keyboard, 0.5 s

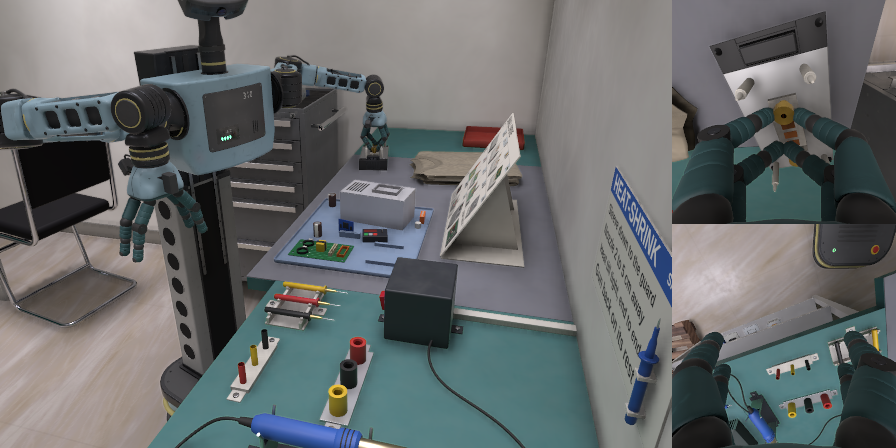R -304 382 792, 0 100 0, 60 0 80, 112, tips 19 -66 131, 19 66 131, -19 66 131, -19 -66 131. L 136 531 1851, 5 99 13, -93 0 36, 15, tips 19 15 131, 19 -16 131, -19 -6 128, -19 6 128. Base. Camera 602, -1 42 91, 100 2 0

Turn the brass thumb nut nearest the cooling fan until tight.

L> d6 f1 s12 e41 x14 thumb 0 3 1 index 0 -4 2 middle 0 -4 1 ring 0 5 2
